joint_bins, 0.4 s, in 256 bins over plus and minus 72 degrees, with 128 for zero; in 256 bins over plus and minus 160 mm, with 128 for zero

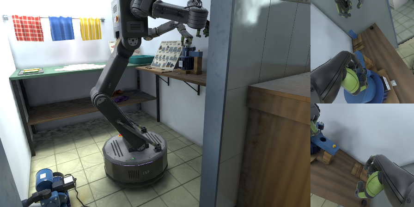R joints 63 50 -54 123 52 -89 52, 473 -184 1036, 0 0 -100, 99 14 0, 23, tips 17 21 106, 17 73 107, 6 44 74, -10 40 66, -21 39 60. L joints 60 33 -56 95 79 -74 -23, 496 70 968, 0 1 -100, -29 96 1, 7, tips 18 -31 107, 18 -62 108, 6 -44 64, -10 -41 57, -22 -41 52. Torso joints 457. Base. Camera -329 -1296 1027, 35 88 -32, 93 -38 -3

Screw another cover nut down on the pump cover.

128 128 128 128 128 128 128 63 128 128 128 128 128 128 128 128 128 128 128 128 128 128 128 118 122 129 154 63 105 228 23 128 128 127 128 127 128 128 129 133 128 129 131 129 128 131 128 128 128 128
